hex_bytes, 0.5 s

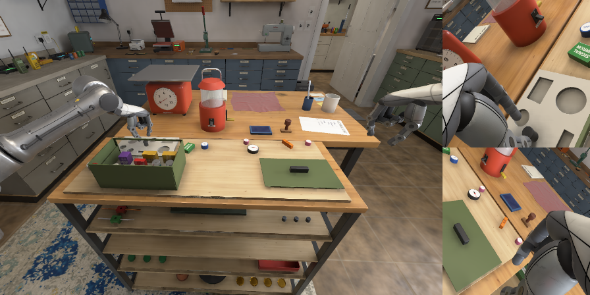R 415 258 404, 0 100 0, -44 0 90, 19, tips 15 26 134, 17 76 136, 7 47 80, -11 43 71. L -303 390 613, 0 100 0, -54 0 -84, 13, tips 15 -30 134, 16 -71 136, 7 -47 80, -11 -44 71. Base. Head 3 36. Camera 1302, 0 59 81, 100 0 0

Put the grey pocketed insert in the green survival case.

800800800800800800D098008008008008008008008008008008008007F68028FE800800800E02800800800800800800800800800800800800800800800800800
